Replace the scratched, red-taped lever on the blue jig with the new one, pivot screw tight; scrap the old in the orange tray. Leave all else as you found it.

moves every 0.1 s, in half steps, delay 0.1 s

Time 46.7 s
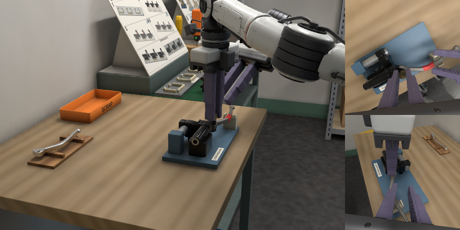C519 R528586520442567453436500577027e598581608 L521591502500600500557500582017e551536435

L500500500500390500500
L500500500500392500500
L500500500500392500500
L500500500500390500500
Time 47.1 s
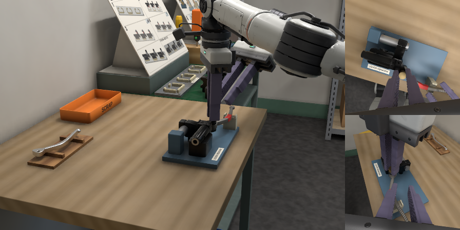C519 R528586520442567453436500577027e598581608 L521591502500600500477500597017e552534434

L500500500500390500500
L500500500500392500500
L500500500500392500500e508480502
L500500500500398500510
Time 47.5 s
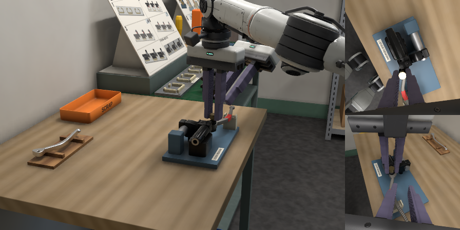C519 R528586520442567453436500577027e598581608 L521591502500600500412500548017e553532434

L500500500500436500509
hold
hold
L500500500500508500500
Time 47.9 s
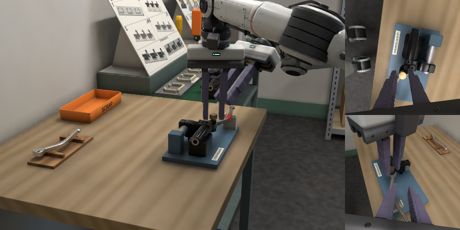C519 R528586520442567453436500577027e597581608 L521591502500600500400500501027e554529435

L500500500500546500500
L500500500500588500500
L500500500500606500500
L498500499499608502500
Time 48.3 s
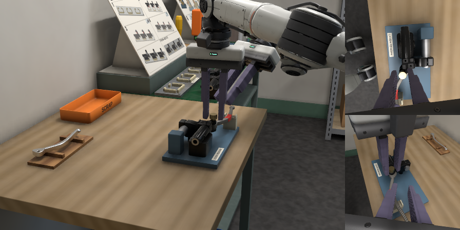C519 R528586520442567453436500577027e597581608 L521591502500600500406500535026e553530434

L498500499499610502500
L500500500500610500500
L500500500500608500500
L500500500500608500500
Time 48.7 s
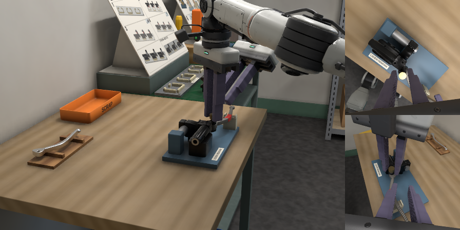C519 R528586520442567453436500577027e597581608 L521591502500600500464500593026e552533434

L500500500500610500500
L500500500500610500500
L500500500500608500500
L500500500500608500500
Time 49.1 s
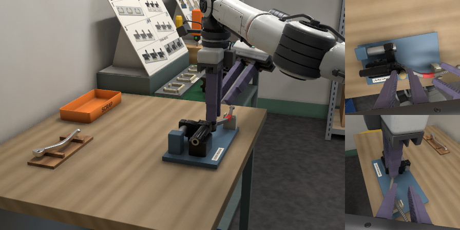C519 R528586520442567453436500577027e597581608 L521591502500600500545500589026e552535434

L500500500500610500500
L500500500500610500500
L500500500500608500500
L500502500500608500500
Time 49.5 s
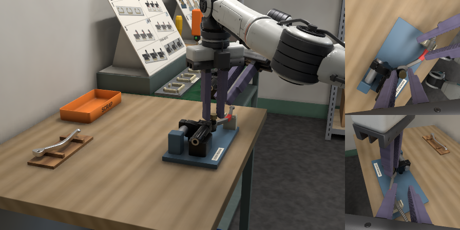C519 R528586520442567453436500577027e597581608 L521591502500600500596500527026e551538434

L500500500500610500500
L500500500500610500500
L500500500500608500500
L500500500500608500500
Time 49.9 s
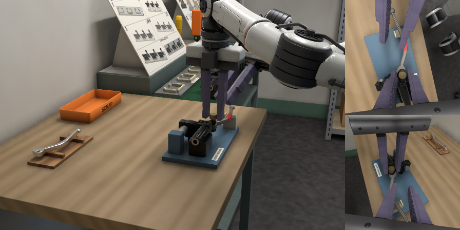C519 R528586520442567453436500577027e597581608 L521591502500600500584500446026e551539434

L502500501500610500500
L502500501500610500500
L499500502499608502500
L498500499499608502500
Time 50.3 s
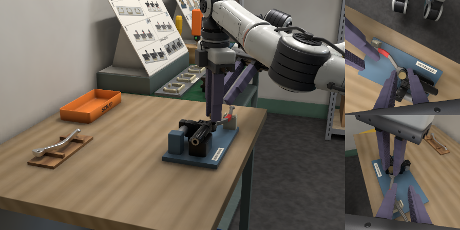C519 R528586520442567453436500577027e597581608 L521591502500600500517500401026e550541435

L500500500498610499500
L500500500498602499500
L500500500500562500500
L500500500
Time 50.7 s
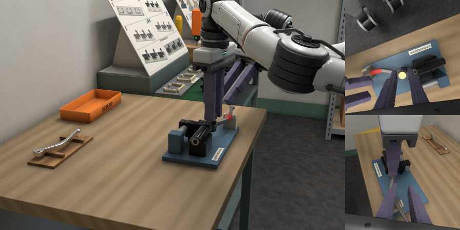C519 R528586520442567453436500577027e597581608 L521591502500600500440500420026e550542435

L500500500500502500500
L500500500500500500483
L500500500
hold
hold
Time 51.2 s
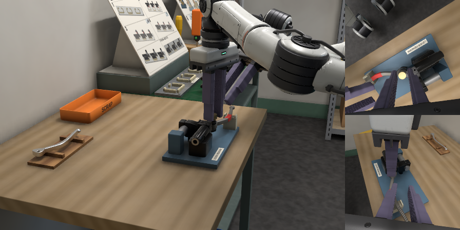C519 R528586520442567453436500577027e597581608 L521591502500600500433500426026e550542435

hold
hold
L500500500500492500500
L500500500500454500500
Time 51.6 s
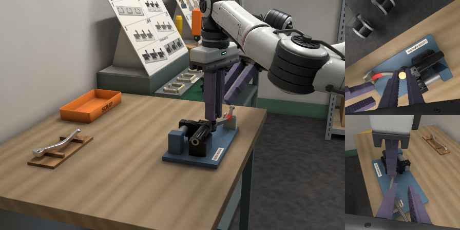C519 R528586520442567453436500577027e597581608 L521591502500600500434500425016e550542435

L500500500500412500500
L500500500500394500500
L500500500500392500500
L500500500500392500500
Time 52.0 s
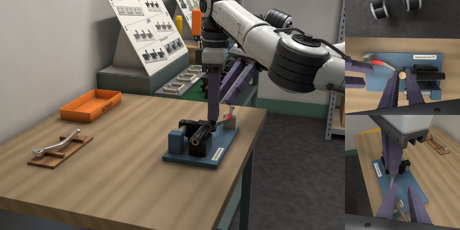C519 R528586520442567453436500577027e597581608 L521591502500600500493500400016e550541435

L500500500500392500500
L500500500500390500500
L500500500500390500500
L500500500500392500500
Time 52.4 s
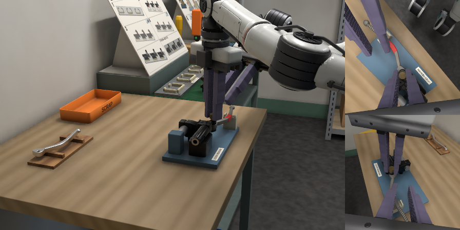C519 R528586520442567453436500577027e597581608 L521591502500600500569500428016e550540435

L500500500500392500500
L500500500500390500500
L500500500500390500500
L500500500500390500500e503486499
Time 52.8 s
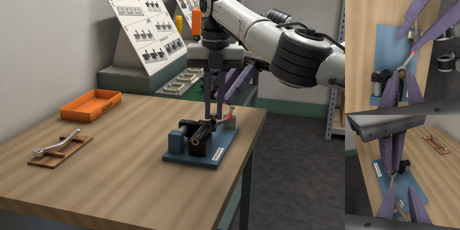C519 R528586520442567453436500577027e597581608 L521591502500600500600500503016e551539435

L500500500500390500500
L500500500500392500500
L500500500500392500500
L500500500500390500500
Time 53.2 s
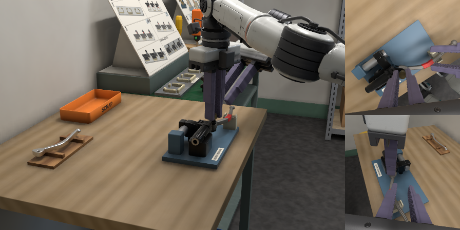C519 R528586520442567453436500577027e598581608 L521591502500600500565500576016e551536434

L500500500500390500500
L500500500500392500500
L500500500500392500500
L500500500500390500500
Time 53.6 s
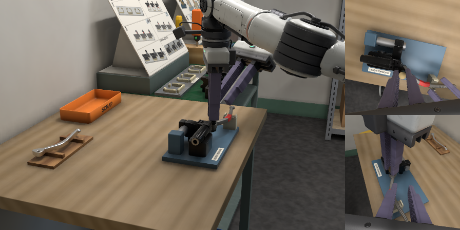C519 R528586520442567453436500577027e598581608 L521591502500600500488500599016e552534434

L500500500500390500500
L500500500500392500500
L500500500500392500500
L500500500500390500500
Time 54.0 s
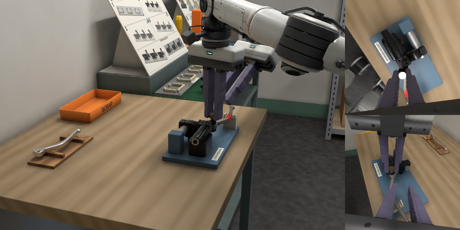C519 R528586520442567453436500577027e598581608 L521591502500600500418500557016e553532434

L500500500500398500510
L500500500500438500509
L500500500500478500500
hold
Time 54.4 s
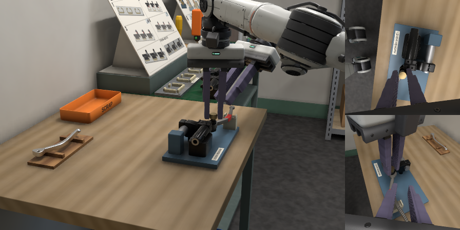C519 R528586520442567453436500577027e598581608 L521591502500600500400500501026e553530435

hold
hold
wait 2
L500500500500548500500
L500500500500594500500
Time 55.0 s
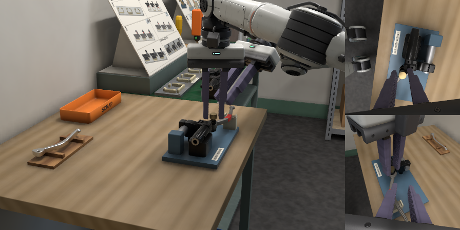C519 R528586520442567453436500577027e598581608 L521591502500600500400500506025e554530435

L498500499500608500500
L498500499500608500500
L500500500500608500500
L500500500500608500500
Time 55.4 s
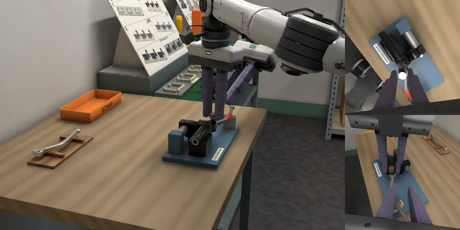C519 R528586520442567453436500577027e598581608 L521591502500600500436500577025e553533435

L500502500500610500500
L500502500500610500500
L502500501500608500500
L500500500500608500500
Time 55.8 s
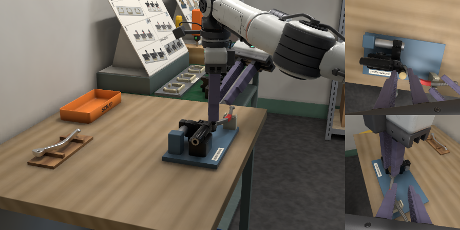C519 R528586520442567453436500577027e598581608 L521591502500600500515500599025e552535435

L500500500500610500500
L500500500500610500500
L500500500500608500500
L500500500500608500500
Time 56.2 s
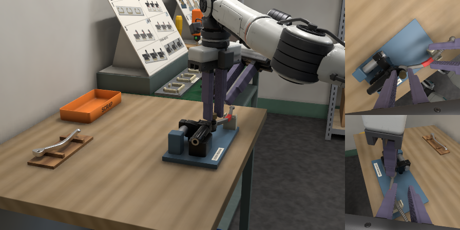C519 R528586520442567453436500577027e598581608 L521591502500600500583500555025e551537435

L500500500500610500500
L500500500500610500500
L500500500500608500500
L500500500500608500500
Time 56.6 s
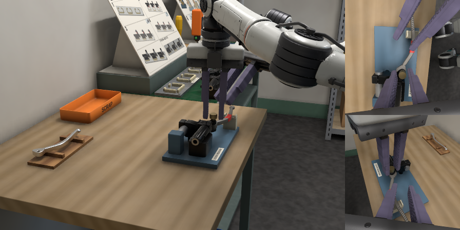C519 R528586520442567453436500577027e598581608 L521591502500600500597500475025e551539435

L500500500500610500500
L500500500498610499500
L500500500498608499500
L499500502500608500500
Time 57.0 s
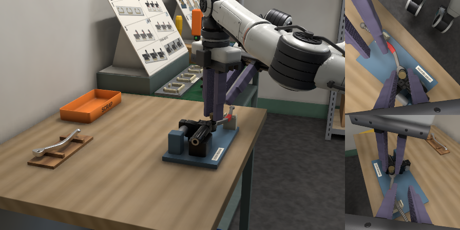C519 R528586520442567453436500577027e598581608 L521591502500600500547500412025e550540435

L500500500500610500500
L500500500500610500500
L500500500500608500500
L500500500500600500500
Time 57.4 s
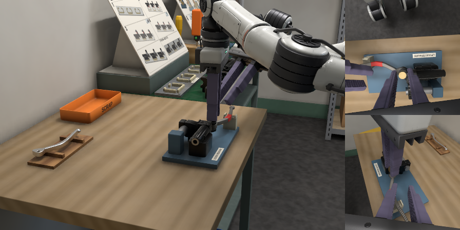C519 R528586520442567453436500577027e598581608 L521591502500600500466500406025e550541435

L500500500500562500500
L500500500500522500500
hold
L500500500500500500484
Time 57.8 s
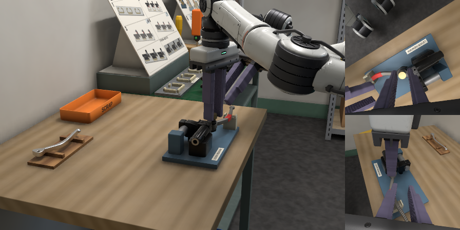C519 R528586520442567453436500577027e598581608 L521591502500600500433500426025e550542435

hold
hold
hold
L500500500500492500500
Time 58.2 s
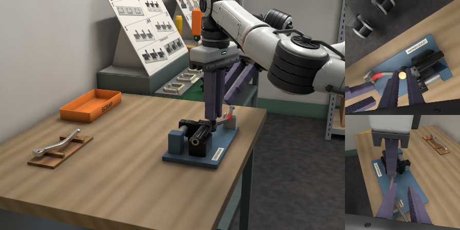C519 R528586520442567453436500577027e598581608 L521591502500600500433500426017e550542435

L500500500500452500500
L500500500500412500500
L500500500500396500500
L500500500500392500500
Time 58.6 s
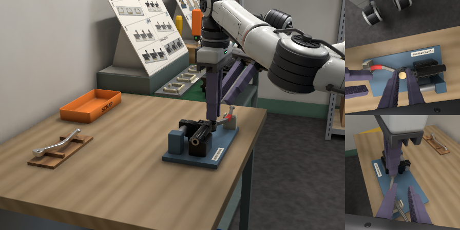C519 R528586520442567453436500577027e598581608 L521591502500600500472500404017e550541435

L500500500500390500500
L500500500500390500500
L500500500500390500500
L500500500500392500500
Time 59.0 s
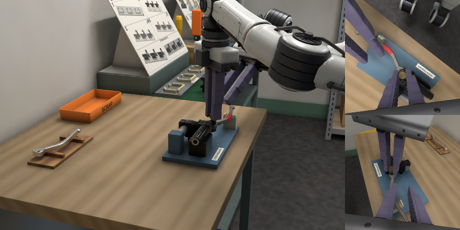C519 R528586520442567453436500577027e598581608 L521591502500600500553500415017e550540435

L500500500500392500500
L500500500500390500500
L500500500500390500500e503486499
L500500500500392500500
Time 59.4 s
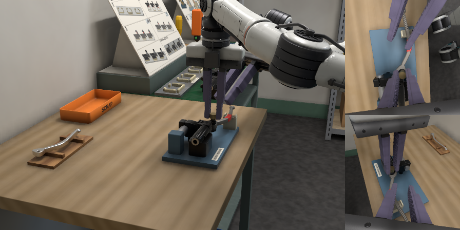C519 R528586520442567453436500577027e598581608 L521591502500600500598500482017e551539435

L500500500500392500500
L500500500500390500500
L500500500500390500500
L500500500500390500500
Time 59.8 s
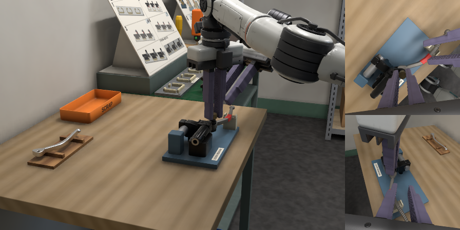C519 R528586520442567453436500577027e598581608 L521591502500600500579500561017e551537435

L500500500500392500500
L500500500500392500500
L500500500500390500500
L500500500500390500500
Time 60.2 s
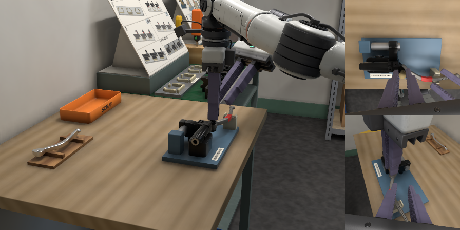C519 R528586520442567453436500577027e598581608 L521591502500600500508500600017e552535435

L498500499500392500500
L498500499500392500500
L498500499500390500500
L500500500499390502500
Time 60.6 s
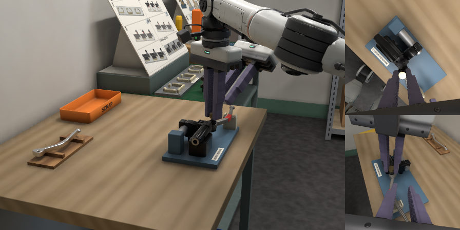C519 R528586520442567453436500577027e598581608 L521591502500600500432500573017e552533435

L500500500499390502500
L498500499500398500510
L498500499500438500508
hold
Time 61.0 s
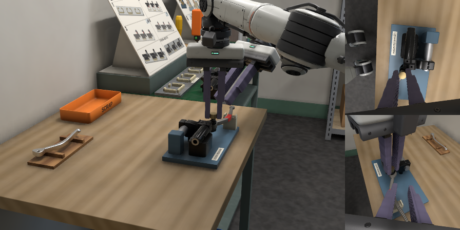C519 R528586520442567453436500577027e598581608 L521591502500600500400500505017e553530435

L500500500500498500500
L500500500500500500500
hold
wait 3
L502500501500546500500
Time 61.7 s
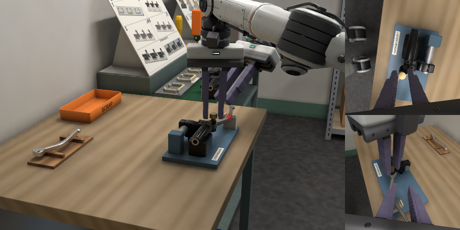C519 R528586520442567453436500577027e598581608 L521591502500600500400500501025e553530435

L502500501500592500500
L500500500500608500500
L500500500500610500500
L498500499500610500500
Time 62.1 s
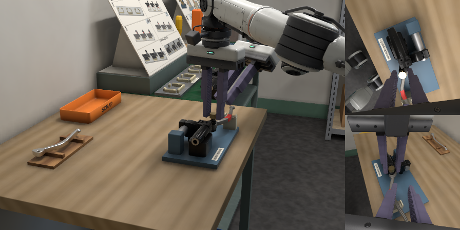C519 R528586520442567453436500577027e598581608 L521591502500600500422500562025e553532435

L500500500500608500500
L500502500500608500500
L500502500500610500500
L498500499500610500500
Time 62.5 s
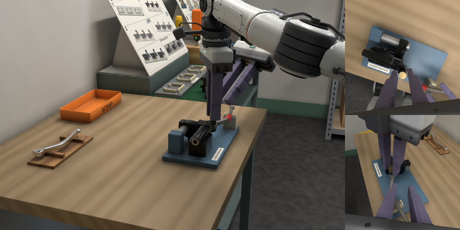C519 R528586520442567453436500577027e598581608 L521591502500600500494500600025e552535435

L500500500500608500500
L500500500500608500500
L500500500500610500500
L500500500500610500500
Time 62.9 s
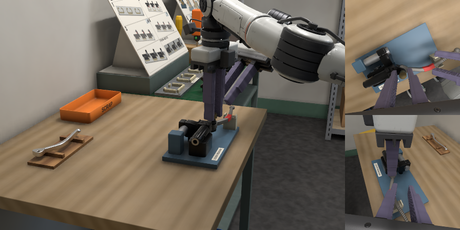C519 R528586520442567453436500577027e598581608 L521591502500600500570500572025e551537435

L500500500500608500500
L500500500500608500500
L500500500500610500500
L500500500500610500500
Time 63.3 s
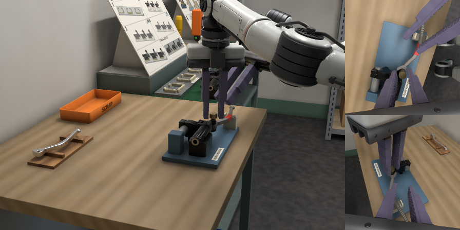C519 R528586520442567453436500577027e598581608 L521591502500600500600500496025e551538435

L500500500500608500500
L500500500500608500500
L500500500498608499500
L500500500498610499500
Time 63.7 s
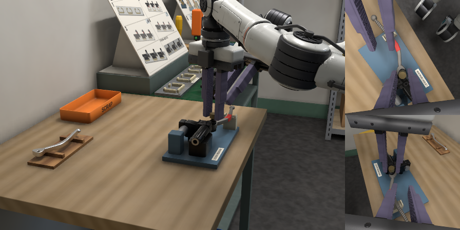C519 R528586520442567453436500577027e598581608 L521591502500600500564500423025e550540435

L500500500500610500500
L500500500500608500500
L500500500500608500500
L502500501500610500500
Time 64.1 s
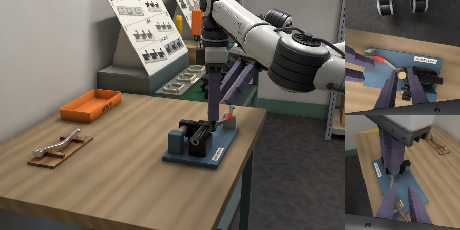C519 R528586520442567453436500577027e598581608 L521591502500600500486500401025e550541435

L500500500500602500500
L500500500500562500500
L500500500500522500500
hold
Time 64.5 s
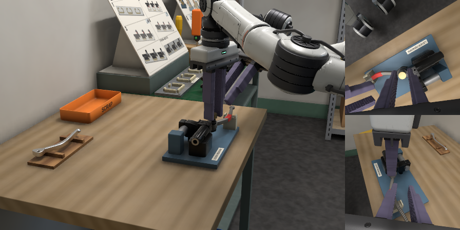C519 R528586520442567453436500577027e598581608 L521591502500600500433500426025e550542435

L500500500500498500484
hold
hold
hold
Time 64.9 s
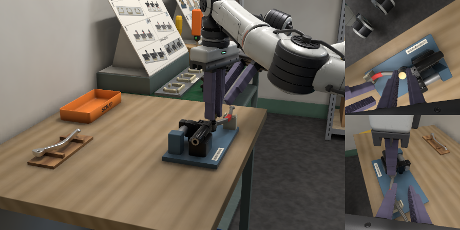C519 R528586520442567453436500577027e598581608 L521591502500600500433500426017e550542435

L500500500500492500500
L500500500500454500500
L500500500500414500500
L500500500500394500500
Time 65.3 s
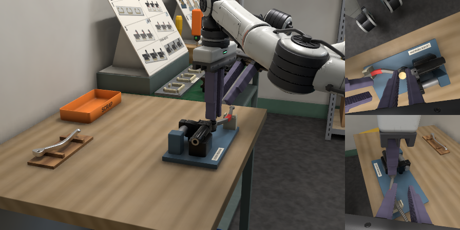C519 R528586520442567453436500577027e598581608 L521591502500600500453500412017e550542435

L500500500500390500500
L500500500500392500500
L498500499500392500500
L498500499500390500500
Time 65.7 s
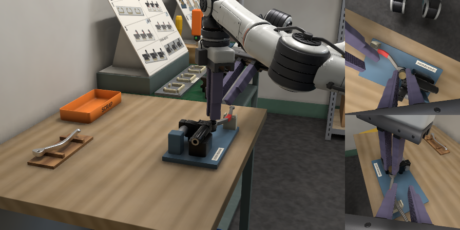C519 R528586520442567453436500577027e598581608 L521591502500600500533500406017e550541435

L500500500500390500500
L500500500500392500500
L500500500500392500500
L500500500500390500500
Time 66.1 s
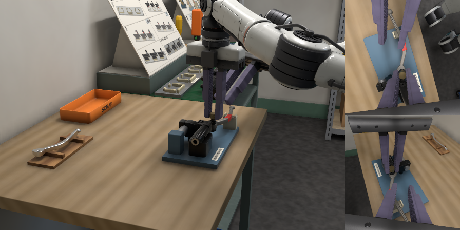C519 R528586520442567453436500577027e598581608 L521591502500600500592500461017e550539435

L500500500500390500500
L500500500500390500500e503486502
L500500500500390500500
L500500500500392500500
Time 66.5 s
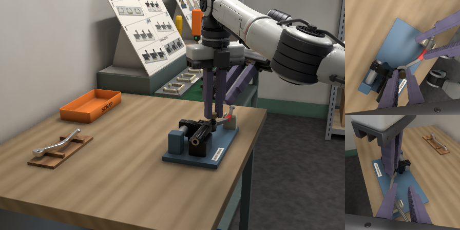C519 R528587520442567453436500577027e598581608 L521591502500600500590500543017e551537435

L500500500500392500500
L500500500500390500500
L500500500500390500500
L500500500500392500500
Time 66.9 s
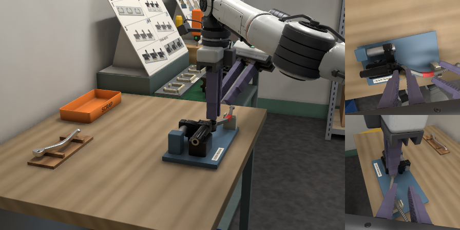C519 R528586520442567453436500577027e598581608 L521591502500600500528500596017e552535435

L500500500500392500500
L500500500500390500500
L500500500500390500500
L500500500500392500500
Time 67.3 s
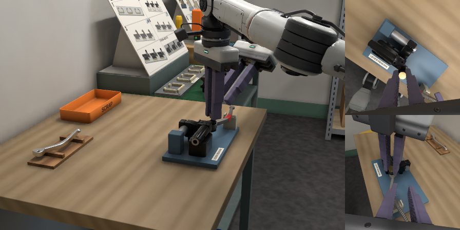C519 R528586520442567453436500577027e598581608 L521591502500600500448500585017e552533435

L500500500500392500500
L500500500500390500500
L500500500500398500510
L500500500500438500509
